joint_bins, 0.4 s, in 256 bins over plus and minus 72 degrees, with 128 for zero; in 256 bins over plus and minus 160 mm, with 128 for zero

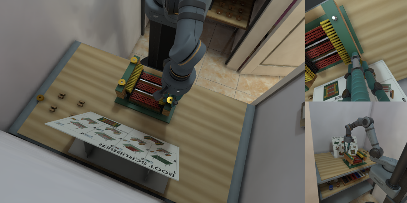R joints -31 14 26 95 -19 70 160, 553 190 156, 0 0 -100, -31 95 0, 27. Torso joints 759. Base. Camera 887 208 838, -40 -11 -91, -37 93 5

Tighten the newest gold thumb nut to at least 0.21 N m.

128 128 128 128 128 128 130 75 128 128 128 128
